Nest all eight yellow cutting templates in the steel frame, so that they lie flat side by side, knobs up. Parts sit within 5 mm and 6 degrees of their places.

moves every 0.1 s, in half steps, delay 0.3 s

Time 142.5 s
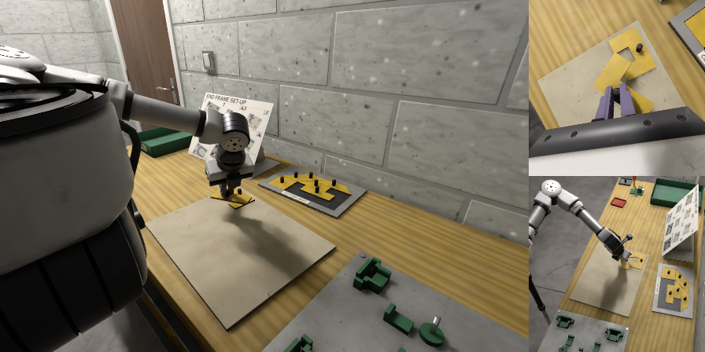C527 R473597416481588543592500540012e407511353

R601500557500522500500e578512542
R599500558502522499500
R601502557502522499500
R600506555502522499500
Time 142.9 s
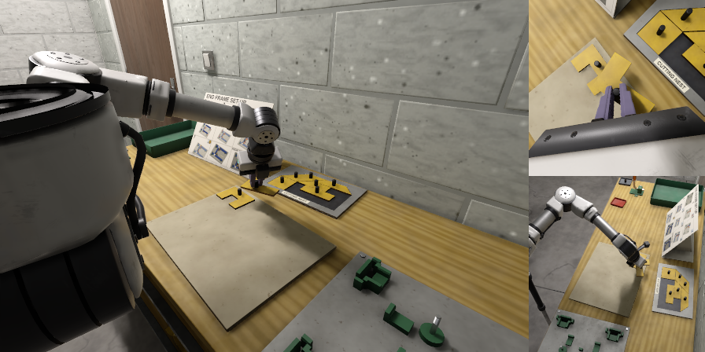C527 R490596426487589544596500528012e422515363

R593518552500518500500
R581530547500512500500
R558546536
R535552521502504499500
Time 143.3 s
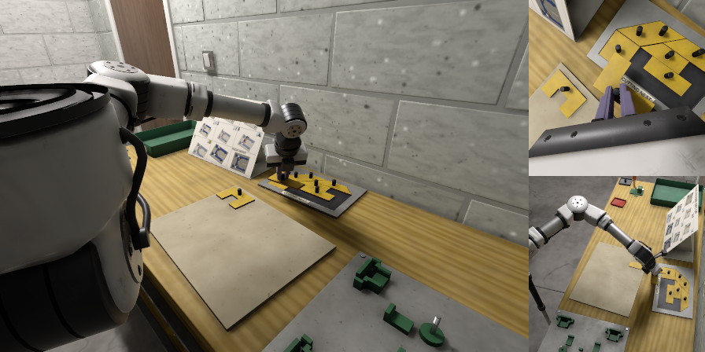C527 R513597439495589546599500511012e438519371

R512548509
R503538501
R498520501
hold
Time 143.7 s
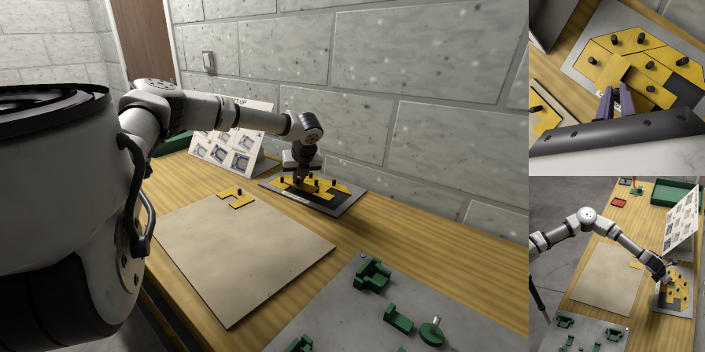C527 R523606445497589546600500507012e451527374

hold
R499500498
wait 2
R500504500
R502506499
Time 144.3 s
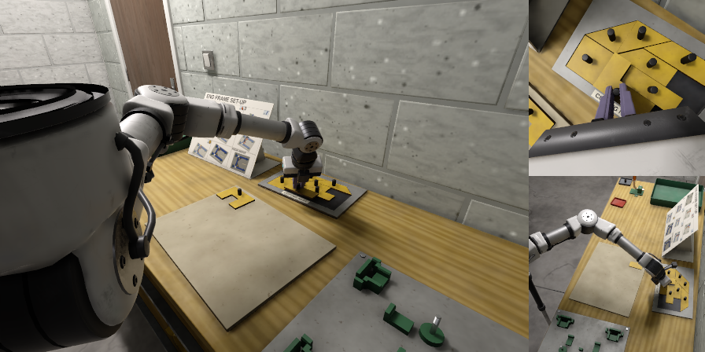C527 R523610445497589546600500506012e452530374

R501508497
R499506498
R500508500
R500508500
R500508500
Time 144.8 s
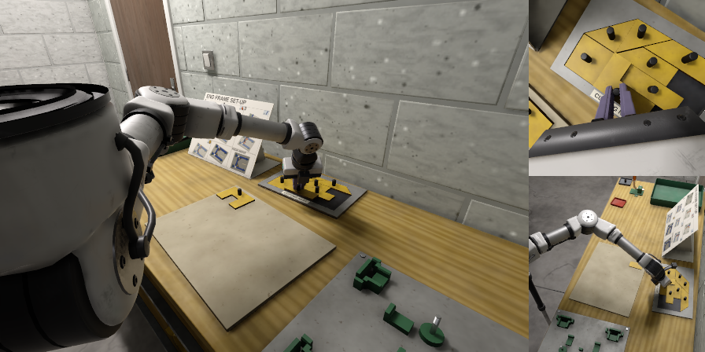C527 R524611445497589546600500507012e452531374

R500506500
hold
R500502500
hold
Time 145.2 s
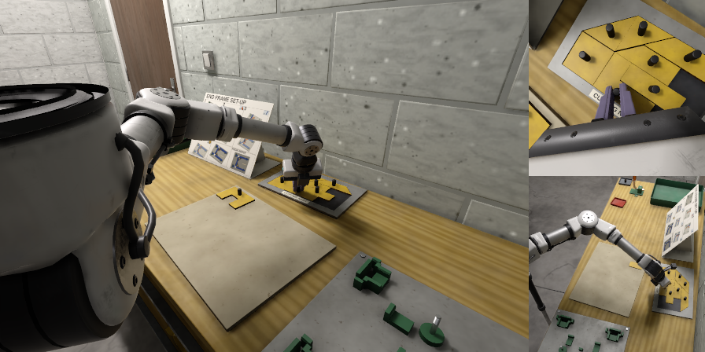C527 R524613445497589546600500507012e452532374

hold
hold
R500502500500500500520
hold
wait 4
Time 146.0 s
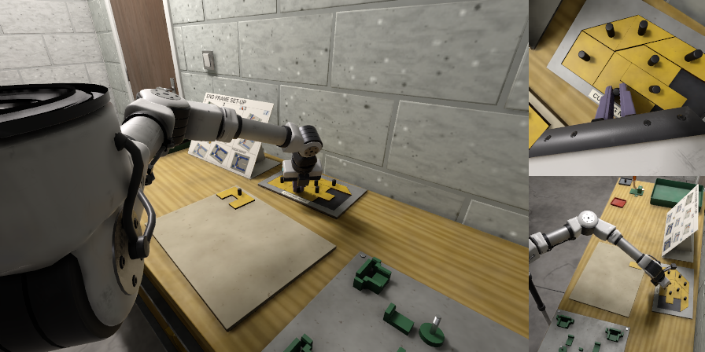C527 R523613445497589546600500507017e452532374

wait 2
R500480500
R497458499
R480434498500498500500
R457428498500494500500
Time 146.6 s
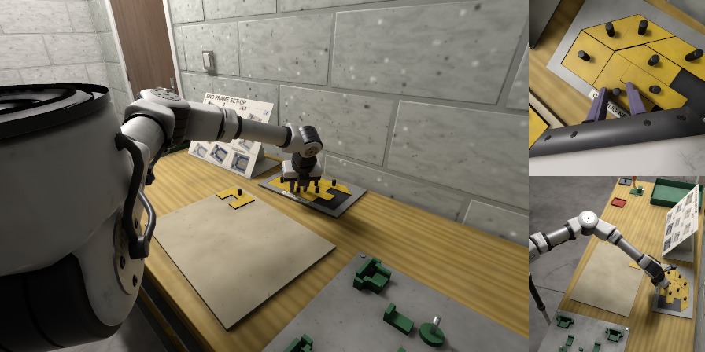C527 R524613445497589546600500507032e452532374

R425440495503488501500
R401464493503482501500
R384484492505478501500
R382492493505476501500
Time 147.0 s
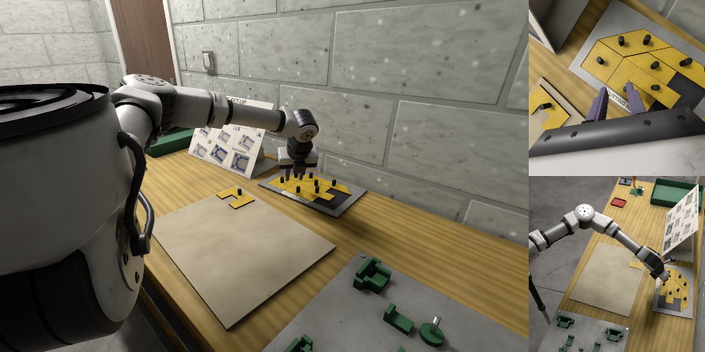C527 R520602444496588547600500508032e448525373

R386500491504478500500
R393506491503480501500
R407512492501484502500
R427516494501490502500
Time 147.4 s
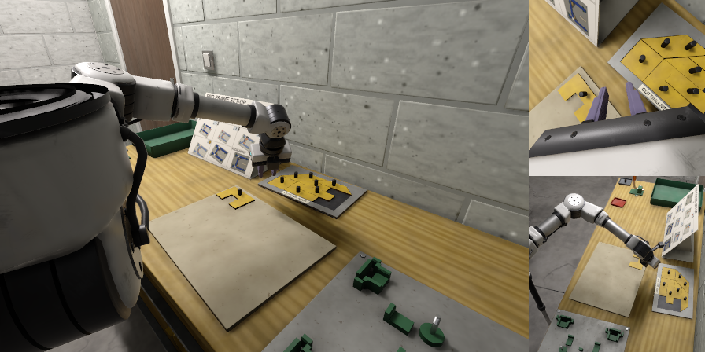C527 R496597443488586549597500524032e432520369

R451520496
R473522497
R488516500
hold
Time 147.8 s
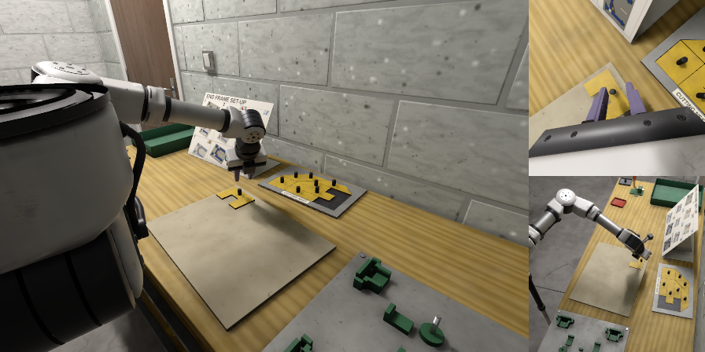C527 R478599441483586549594500533032e421519363

hold
hold
R499512498
R498524497
R499536498
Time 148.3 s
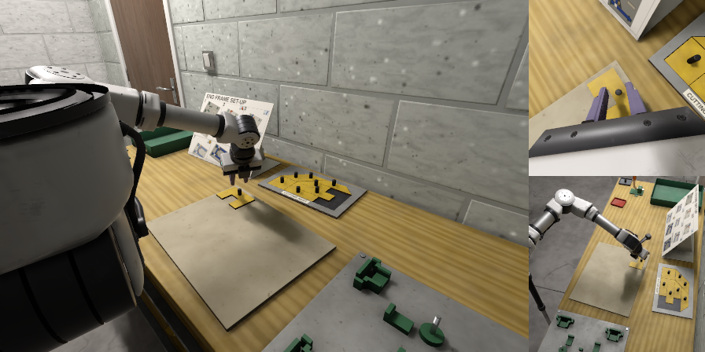C527 R476602441483586549594500533032e418520362

R500536500
R500532500
R500524500
hold
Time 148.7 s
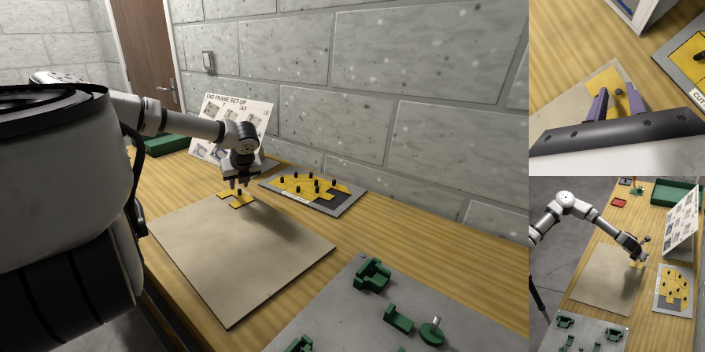C527 R476607441483586549594500533032e418522363

R500506500
hold
hold
hold
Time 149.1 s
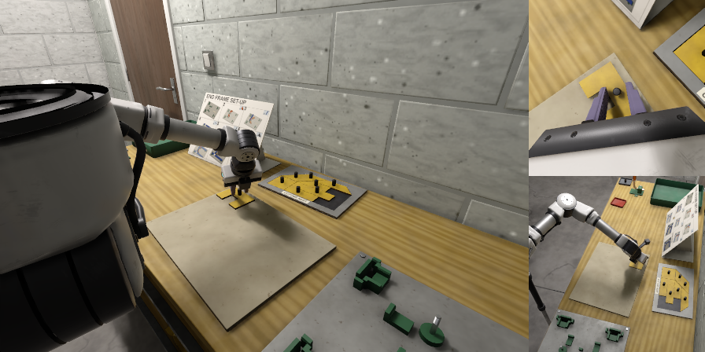C527 R476611441483586549594500533032e419525363

R500498500500500500468
hold
hold
hold
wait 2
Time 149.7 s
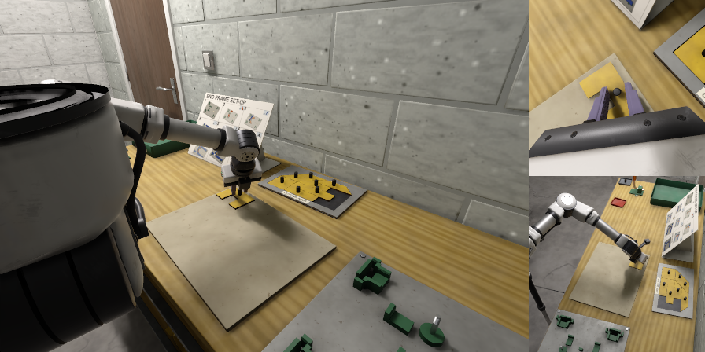C527 R476611441483586549594500533028e419525363

hold
hold
R500480500e502480499
R506458499500502500500
R533434497500510500500
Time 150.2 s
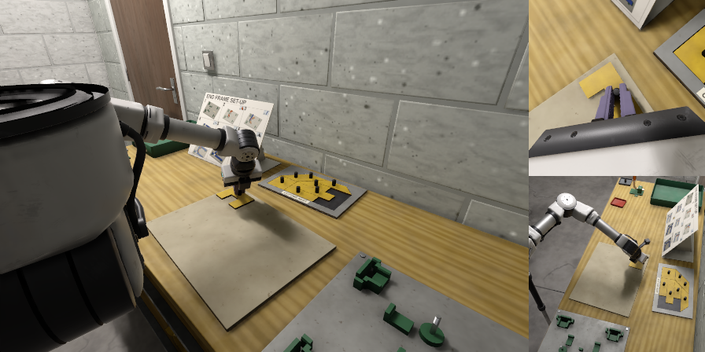C527 R476611441483586549594500533012e419525363

R563432493500520500500
R590446491500540500500
R605470489500556500500
R611486488500564500500
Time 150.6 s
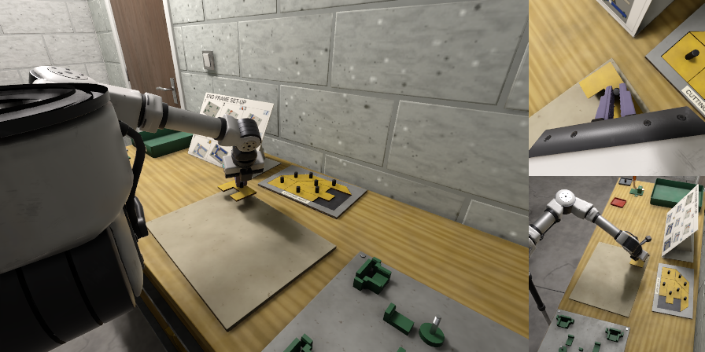C527 R480602440485586549596500529012e419520363

R613494487500566500500
R613500487499566498500
R615500486499566498500
R614500484499566498500
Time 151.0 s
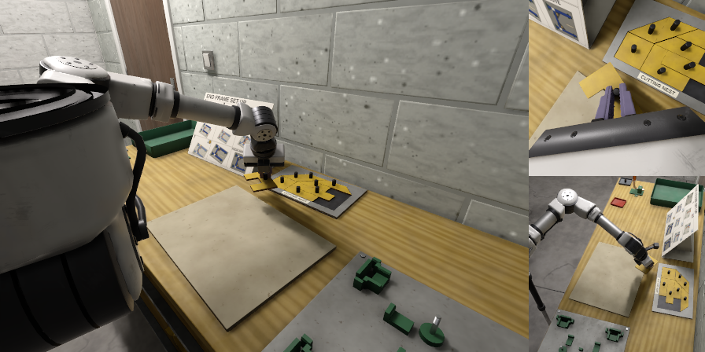C527 R500596438504586551600500492012e424517365

R611500484500566500500
R610502482500566500500
R609506480500566500500
R607516481500562500500
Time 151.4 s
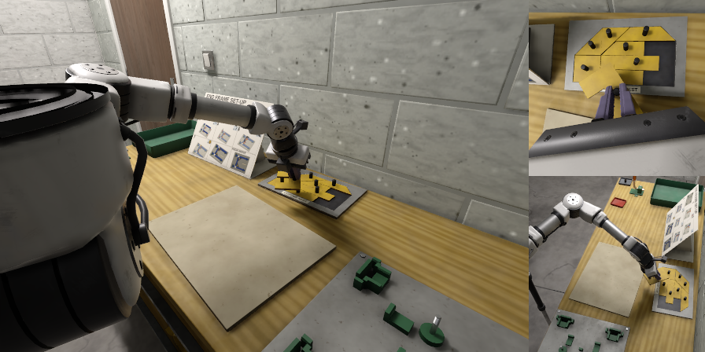C527 R520596436524586545589500454012e430520368

R601528482500554500500
R580544486502536499500
R551554491502518499500
R521554497
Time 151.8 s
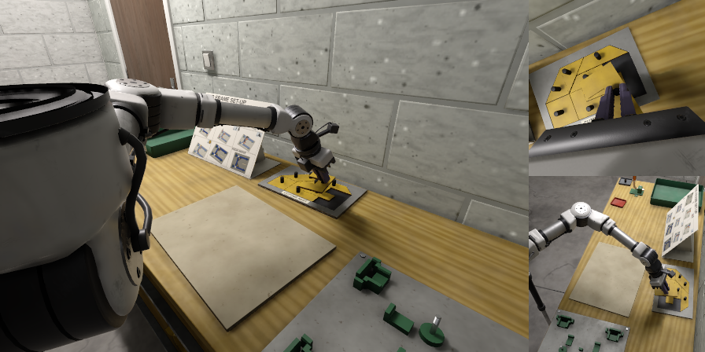C527 R544598432543586528556499417012e441527372

R507540500
R500522500
hold
hold
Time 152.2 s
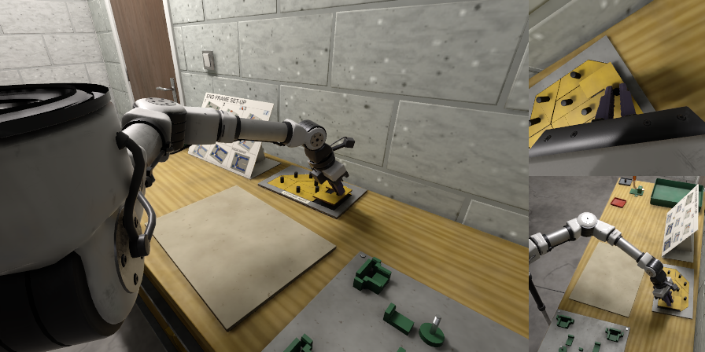C527 R554608430546586523545500411012e451535374

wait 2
R501502502
R501504502
hold
R500504500502500499500
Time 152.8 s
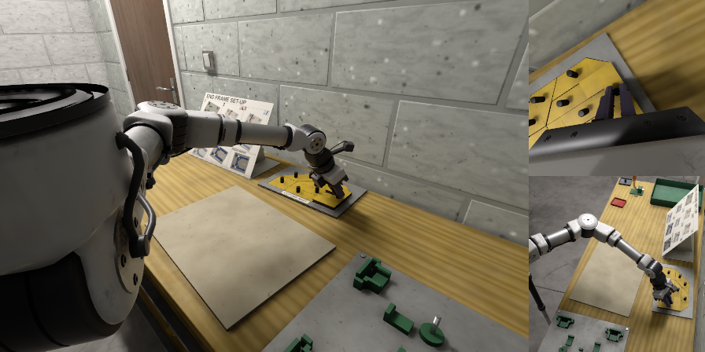C527 R554610430546586523546500411012e451537374

R500506500
R500508500
R500508500
R500508500
